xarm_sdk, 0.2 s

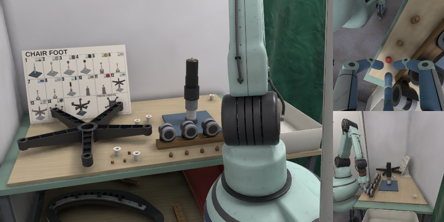R -206 -305 50, 0 1 -100, -3 -100 -1, 24, tips 0 -20 132, 17 10 133, -17 10 133. Base. Camera 294 576 581, -21 -89 -40, -97 24 -2
arm.set_servo_cartesian([-205.8, -304.7, 50.2, -179.7, 0.0, -1.6])
arm.set_gripper_position(142)
arm.move_thumb(0.0, -20.1, 132.5)
arm.move_index(17.1, 10.0, 132.8)
arm.move_middle(-17.0, 9.9, 132.7)
base.move(0.0, 0.0, 0.0)

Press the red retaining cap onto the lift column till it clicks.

arm.set_servo_cartesian([-205.8, -304.8, 35.2, -179.8, 0.0, -1.6])
arm.set_gripper_position(144)
arm.move_thumb(0.0, -20.1, 133.1)
arm.move_index(17.4, 10.1, 132.9)
arm.move_middle(-17.3, 10.0, 132.8)
base.move(0.2, 0.1, 0.0)
